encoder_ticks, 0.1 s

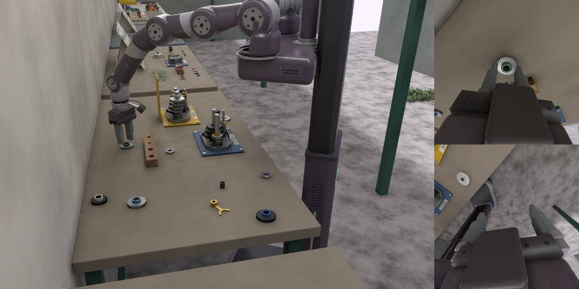R joints 54 22 5 129 1 23 -55, 240 -434 311, 0 0 -100, 0 -100 0, 94. L joints -3 99 -11 54 -1 39 -10, 572 165 35, -1 1 -100, -23 -97 0, 38. Torso joints 926. Base. Camera -217 1331 648, 31 -85 -43, -94 -33 -1
2664,2301,2110,3521,2056,2308,1424,94,2017,3169,1922,2660,2042,2496,1934,38,926,0,0,2048

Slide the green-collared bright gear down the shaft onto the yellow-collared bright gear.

2664,2301,2110,3521,2056,2308,1424,94,2017,3197,1921,2626,2042,2501,1934,38,927,0,0,2048
